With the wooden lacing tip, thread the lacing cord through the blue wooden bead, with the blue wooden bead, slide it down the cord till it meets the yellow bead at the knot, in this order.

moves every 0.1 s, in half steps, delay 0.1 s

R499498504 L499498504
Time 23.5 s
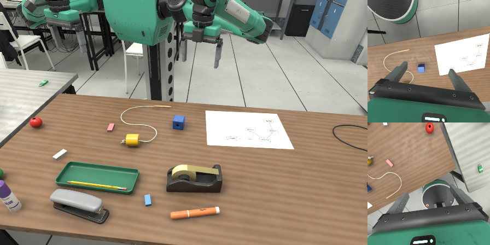C537 R397570453500600499409500542110e337554514 L515575438500600500591500458110e577560495

E490501
E465505
E432509
E404513
R500498502 E392514
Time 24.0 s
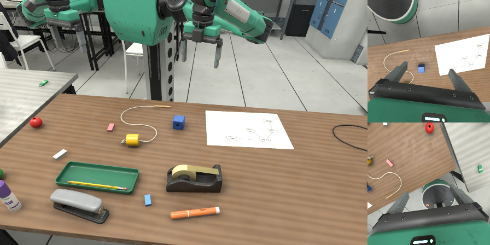C537 R397570453500600500409500542110e337554514 L515575438500600500591500458110e577560495

E401513
E429509
hold
hold
hold
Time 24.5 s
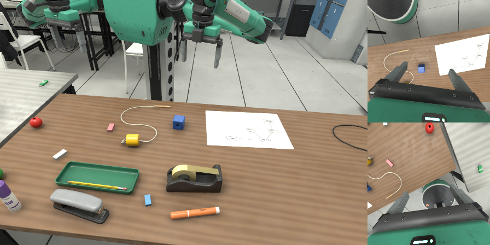C537 R397570453500600500409500542110e337554514 L515575438500600500591500458110e577560495

hold
hold
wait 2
B501503502
B503512507
B506524513
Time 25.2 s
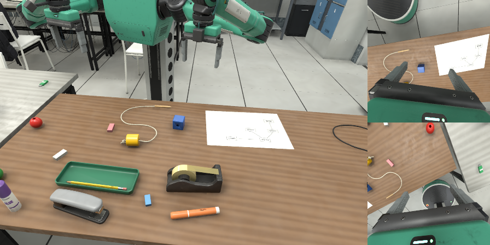C537 R398570453500600499409500542110e338554514 L516575438500600500591500459110e577560495

B508536519
B510546525
B512553529
B514558532
B514562534
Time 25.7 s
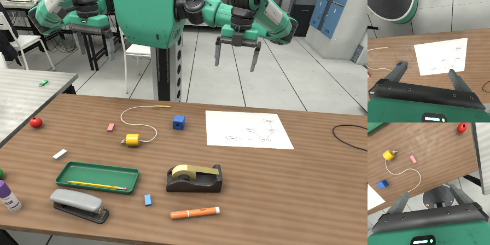C537 R434570433500600500406500533110e369554487 L553575430500600500595500468110e609560493

L500498502 B514563535
B513562534
B512557531
B511550528
B510541523
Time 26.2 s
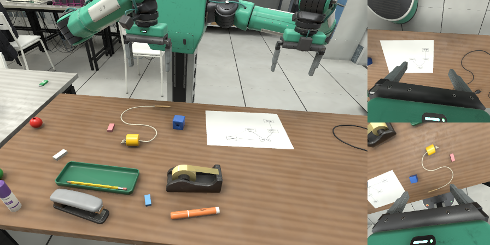C537 R480570414500600500402500521110e408554460 L598576425500600500598500480110e646560495

B508531517
B505519510
hold
hold
hold
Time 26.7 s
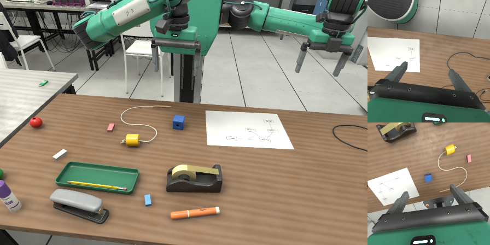C537 R494570409500600500402500518110e420554453 L611575424500600500599500483110e656560495

hold
hold
hold
hold
hold
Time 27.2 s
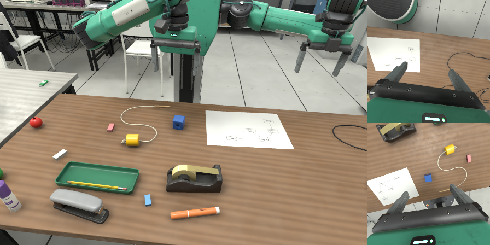C537 R493570409500600500402500518110e420554453 L611575425500600500599500483110e656560496

hold
hold
R496502506500496500460 L484500502502500500460e496496488
R494506512500490500460e486494502 L466502500506500498500e490490472
R490512516500486500460e478490504 L450502498508500498500e486488462
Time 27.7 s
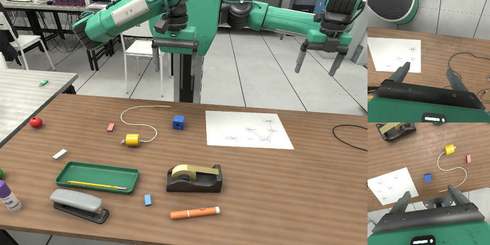C537 R493571410500600500401500514079e418554453 L608576424500600502599500483076e655558493

R486514518498482500462e474490506 L442502495510500498500e482486454
R488516522500480498500e470492510 L438504495510500498500e476484446
R484524528500470500500e462488510 L422508495512500498500e467484434
R480532536500460500500e452482516 L404510493516500496500e457482420
R476538542500456498500e446476518 L392510493518500496500e445480410
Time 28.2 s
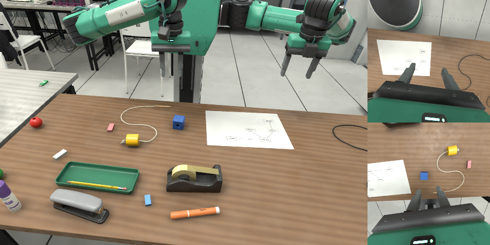C537 R489578416500600499401500489041e408550456 L588578422503599514599500483070e648554477

R474538544500456498500e446472522 L390512493518502496500e435484409
R474540544500456500500e454476520 L392516493518502498500e437482415
R476540542500454500500e458496520 L394520493518500498500e431470421
R478542540500454498500e478506510 L396522491518500496500e427460429
R478544540500454498500e468532516 L396526491518500496500e417454429
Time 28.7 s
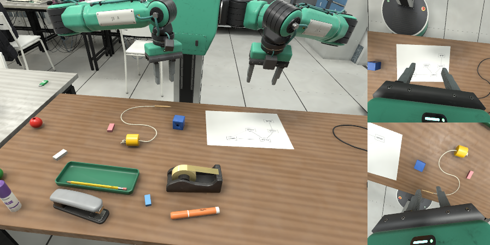C537 R483589427501600499414500449041e396547461 L559583418506595531598499482070e630546455

R478542540498456498500 L396530491518500498500e415464435
R478544538500456498500 L398532493518500498500e409468439
R480544538500454500500 L400536493518500498500e405484443
R480546538500454500500 L400540491518500496500e398510445
R480546536500456498500 L402544491518500496500e394524449
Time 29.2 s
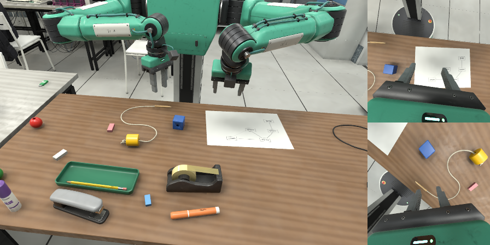C537 R477602437502600499443500418041e387555465 L532593415509588547598500482070e605540439

R480546536500456498500 L404546493518500496500
R480546536500456500500 L404546493516500498500
R482546536500456500500 L404546493516500498500
R484542532498460498500 L408546493516500498500
R484536528500466498500 L412542493516500498500
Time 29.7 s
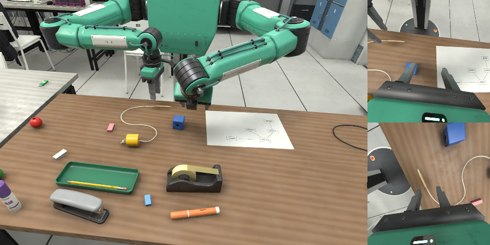C537 R472613444503600499477500403041e382561470 L508605412512579560598500482070e582548430

R490526522500474500500 L430532495512500498500e404530493
R494516514500484500500 L454522498508500498500
R498506508500492500500 L480510500
hold
L502498500
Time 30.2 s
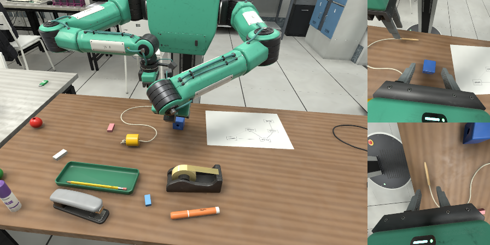C537 R470619448504600500494500400041e378564473 L495611411513573567598500482070e562555429

hold
hold
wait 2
R502496504 L502496504
hold
R502498502
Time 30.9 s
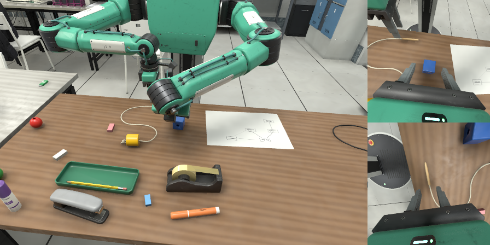C537 R470619448504600500494500400041e378564473 L495611411513573567598500482070e562555429

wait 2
R500502502500500500492 L504506504500500500496
R502508500 L506518508
R504518498 L508530514
R504524500 L510540516500498500500
R502526502 L508542518
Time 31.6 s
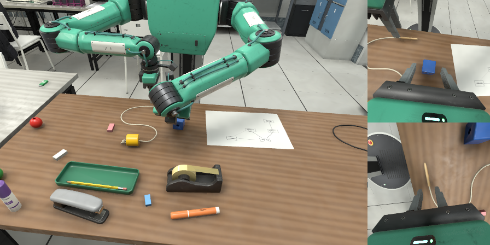C537 R470622448504600500494500400033e379566473 L496616413513573567598500482066e565559429

R502524500 L506540518
R502518500 L504532516
R500510502 L502522512
R500504502
hold
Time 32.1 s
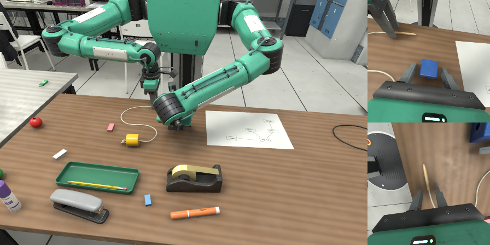C537 R471627448504600500494500400033e379569473 L497625416512573567598500483066e566563429

L502498502
hold
hold
R500502502
R500504500
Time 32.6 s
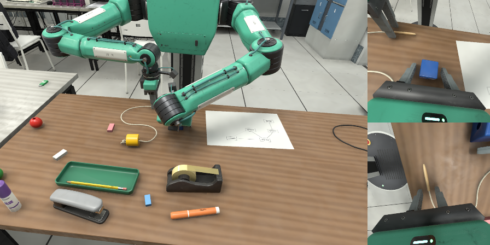C537 R471627448504600500494500400033e379569473 L497625416512573567598500483066e566563429

R500506500
R500504502
R500504502
R502506502
R500498502
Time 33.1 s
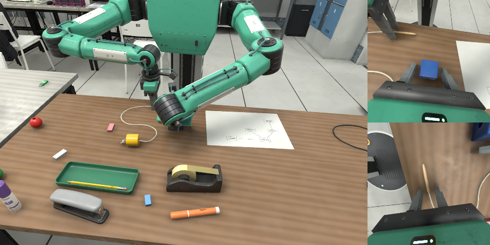C537 R470628448504600500494500400033e379570473 L497625416512573567598500483066e566563429

hold
hold
R502498502
hold
hold
R500498502500500500468 L502498502500500500460
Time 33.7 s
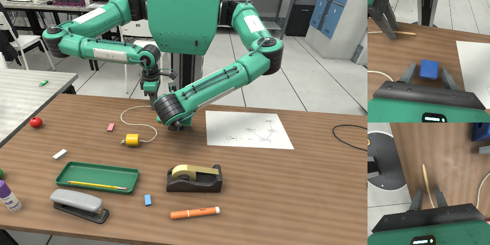C537 R470628448504600500494500400033e379570473 L497625416512573567598500483066e566563429

L500498502500500500460
L500498502500500500460
L500498502500500500460
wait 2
R502490502498502500500 L500496504500496500500
R502480502498504500500 L500492508500490500500
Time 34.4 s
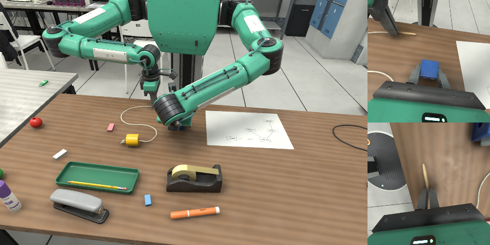C537 R470628448504600500494500400007e379570473 L497625416512573567599500483040e566563429

R502480502500512500500 L498488512500480500500
R500484502500520500500 L496484516500472500500
R500490502500524502500 L494480520500466502500
R500494500500528502500 L494478520500464502500
R502496500500530500500 L494482520500464500500
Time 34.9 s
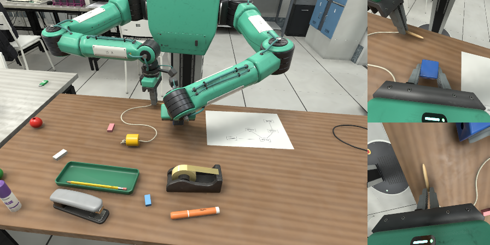C537 R470624448503600499478500402007e379569473 L496622420496573568600500506040e575563430

R502498502500530500500 L494484520500464500500e548494508
R500498502500530500500 L494486522500464500500e546494508
R500498502500530500500 L496490524500464500500e552496512
R500500502500526500500 L496496524502464502500
R500500502500522502500 L496500522502464502500
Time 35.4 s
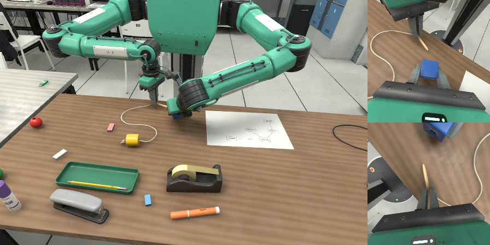C537 R471624448503600498452500413007e379570473 L494619425474574562592500539040e589561433

R500498502500516502500 L496504522500464500500
R500498504500510500500 L494506522500464500500
L494508522500466500500
R500498502498502500500 L492512520500466500500
L494512516500466500500
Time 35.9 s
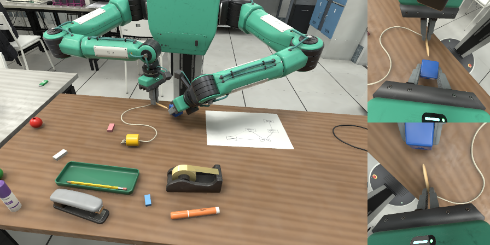C537 R471624448502600498442500418007e379571473 L492621431453573549572500569040e603563438

L494510516500468500500e528496512
L496508512500476500500e520492508
L496504508500486500500
L498500506500494500500
hold
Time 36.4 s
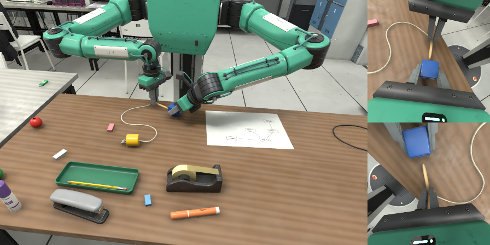C537 R471624448502600497442499418007e379571473 L491624433444573539557500582040e608562440

hold
L500500502
L500502500
L500506500
L500508502
L500508502
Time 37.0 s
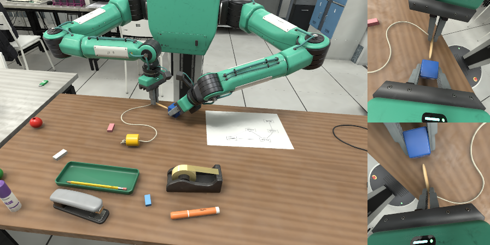C537 R471624448502600497442499418007e379571473 L491625433444573539557500582040e607563440

L500508502
L500508502
L500498502
hold
hold
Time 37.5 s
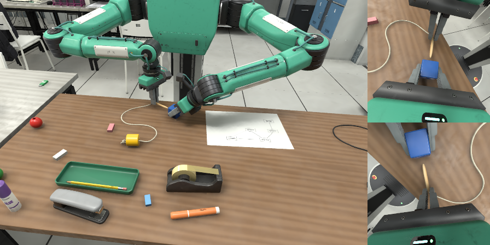C537 R471624448502600497442499418007e379571473 L491625433444573539557500582040e607563440

hold
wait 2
R502498500
R504498498
R508498498
R508498498
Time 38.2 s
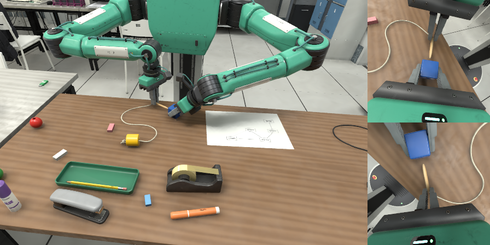C537 R471624448502600497442499418007e380571473 L491625433444573539557500582040e607563440

R510498496
R510498496
R508498496
R508498496
R508498496
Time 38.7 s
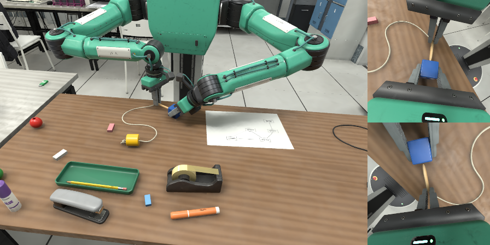C537 R474624446502600497442499418007e383571471 L491625433444573539557500582040e607563440

R508498496
R508498496
R508498496
R506498496
hold
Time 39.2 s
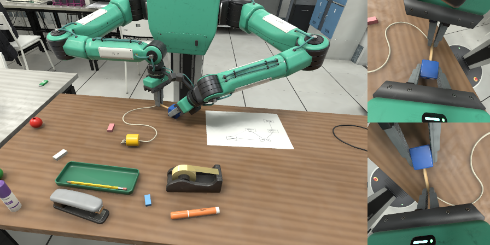C537 R476624445502600497442499418007e385571469 L491625433444573539557500582040e607563440

hold
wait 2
R500500502
R498500502
hold
hold
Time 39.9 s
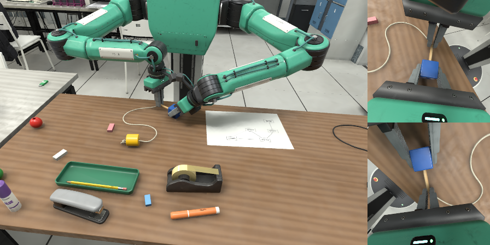C537 R476624444502600497442499418007e385571469 L491625433444573539557500582040e607563440

hold
R508498498
R514498492
R520498486
R524498482
R526498482
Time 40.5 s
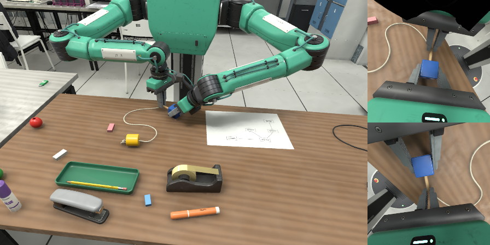C537 R480624441502600498442499418007e389571467 L491625433444573539557500582040e607563440

R526498484
R522498486
R516498490
R508498494
hold
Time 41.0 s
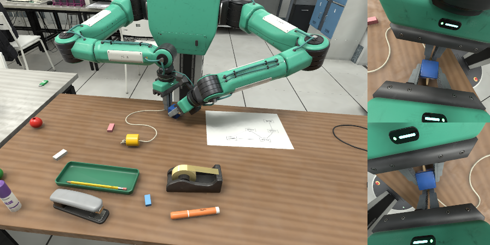C537 R485624438502600497442499418007e394571464 L491625433444573539557500582040e607563440

R500498502
hold
R500500502500500500540 L500498502500500500514
R500500502500500500540 L500498502500500500511
R500498502500500500540
R498498502500500500520
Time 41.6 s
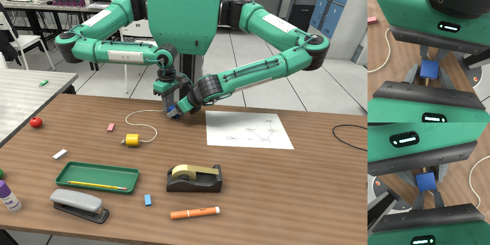C537 R486624438502600497442499418034e395572464 L491625433444573539557500582050e608563440

R498498502
hold
hold
R500498502 L506498496
L514498492
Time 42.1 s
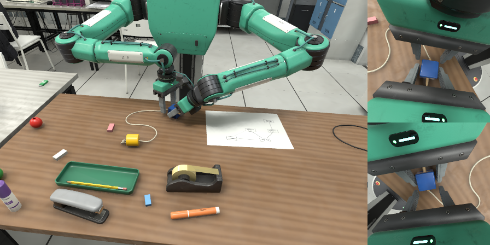C537 R485624438502600498442499418054e394571464 L491625433444573539557500582051e608563440

R506500498 L524496486
R512502492 L528496482
R522506486 L526498482
R526508482 L518498488
R522508484 L508496494
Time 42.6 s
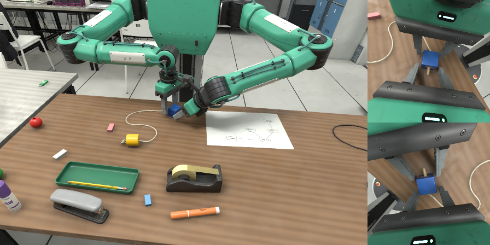C537 R489625435502600498442499418054e399572462 L498625429444573539557500582051e612563443

R516504488
R508500496 L500498502
hold
hold
L498498502
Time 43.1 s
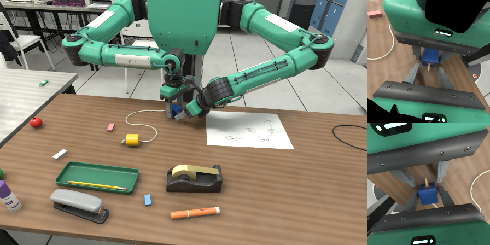C537 R492626433502600498442499418054e401573461 L499625428444573539557500582051e612563443

hold
hold
L498498502
L496498502
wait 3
R500498502500500500460 L500498502500500500460
R500498502500500500460 L498498502500500500460
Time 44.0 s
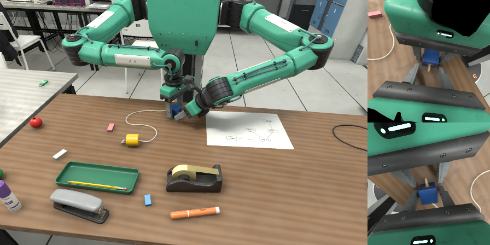C537 R492626433502600498442499418054e401573461 L498625428444573539557500582051e612563443

R500498502500500500460 L498498502500500500460
R498498502500500500490 L498498502498500500473
R498498502498500500490 L500498502
R498498502498500500490 L500498502500500500500
hold
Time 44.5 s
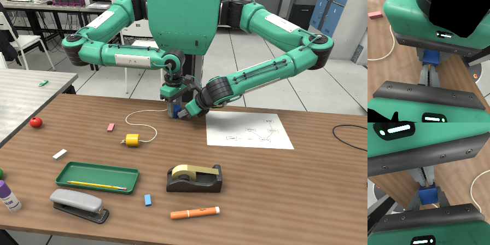C537 R492626433502600497442499418040e401573461 L498625428444573539557500582006e612563443

hold
hold
hold
L508498496
R500496502 L518494490
R500492502 L530492480
